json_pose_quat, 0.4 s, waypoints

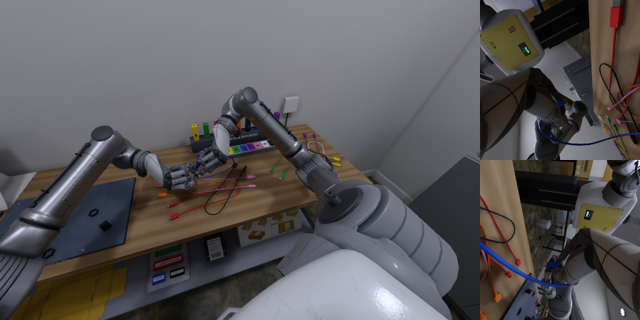R 494 -204 169, 27 82 -50, -95 31 0, 2, tips 16 37 134, 17 64 136, 7 47 74, -11 44 65. L 497 -198 149, -31 -93 -21, 95 -31 0, 3, tips 18 -38 122, 19 -65 123, 7 -49 68, -11 -47 60. Base. Head -40 42. Camera 119 -56 555, 56 -48 -68, -65 -76 0
{"right": {"position": [0.494, -0.204, 0.169], "rotation": [0.405, -0.508, 0.702, 0.293], "gripper": 0.002, "thumb": [0.016, 0.037, 0.134], "index": [0.017, 0.064, 0.136], "middle": [0.007, 0.047, 0.074], "ring": [-0.011, 0.044, 0.065]}, "left": {"position": [0.497, -0.198, 0.149], "rotation": [0.368, 0.630, 0.456, -0.510], "gripper": 0.003, "thumb": [0.018, -0.038, 0.122], "index": [0.019, -0.065, 0.123], "middle": [0.007, -0.049, 0.068], "ring": [-0.011, -0.047, 0.060]}, "base": [0.000, 0.000, 0.000], "head": [-0.705, 0.737]}

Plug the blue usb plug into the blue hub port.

{"right": {"rotation": [0.405, -0.508, 0.702, 0.292], "gripper": 0.000, "thumb": [0.020, 0.073, 0.117], "index": [0.024, 0.027, 0.117], "middle": [0.007, 0.047, 0.069], "ring": [-0.011, 0.045, 0.061]}, "left": {"gripper": 0.005, "thumb": [0.018, -0.037, 0.122], "index": [0.019, -0.066, 0.123], "ring": [-0.011, -0.046, 0.060]}}
